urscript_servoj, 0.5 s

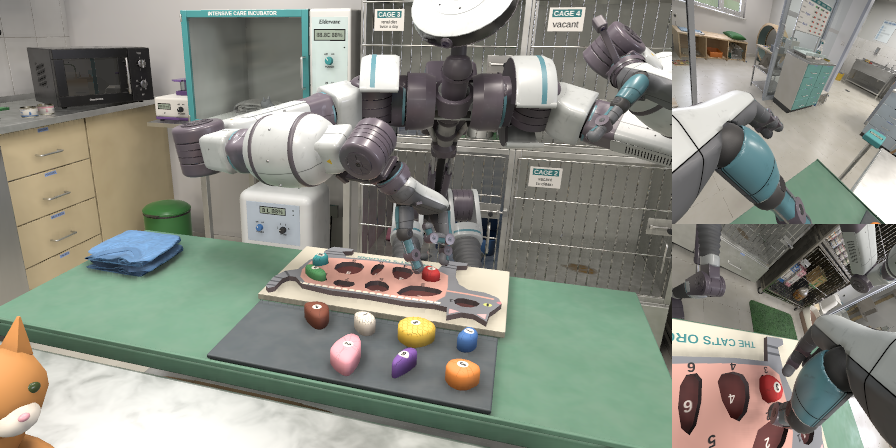R joints 112 52 -75 117 112 -67 -74, 610 -71 62, 25 19 -95, -61 79 0, 26, tips 21 26 153, 22 90 154, 9 54 83. L joints 96 61 -29 143 46 -103 121, 650 252 311, 61 -43 -66, -61 -79 -5, 119, tips 21 13 152, 30 -130 154, 6 -130 154. Torso joints 270. Camera 1588 -153 473, -94 -9 -33, -10 99 0
servoj([1.9599, 0.9134, -1.3052, 2.0484, 1.9529, -1.1698, -1.2987]) # right
rq_move(199) # right
set_thumb([0.021, 0.026, 0.153]) # right
set_index([0.022, 0.090, 0.154]) # right
set_middle([0.009, 0.054, 0.083]) # right
servoj([1.6713, 1.0691, -0.5070, 2.4903, 0.8000, -1.8002, 2.1131]) # left
rq_move(0) # left
set_thumb([0.021, 0.013, 0.152]) # left
set_index([0.030, -0.130, 0.154]) # left
set_middle([0.006, -0.130, 0.154]) # left
set_torso([0.270])

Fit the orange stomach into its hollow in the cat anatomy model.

servoj([2.0047, 0.7553, -1.2833, 1.7213, 2.0242, -1.3065, -1.5032]) # right
rq_move(159) # right
set_thumb([0.021, 0.013, 0.153]) # right
set_index([0.021, 0.103, 0.154]) # right
set_middle([0.009, 0.054, 0.092]) # right
servoj([1.6759, 1.0682, -0.5054, 2.4906, 0.8033, -1.8035, 2.1126]) # left
set_torso([0.268])
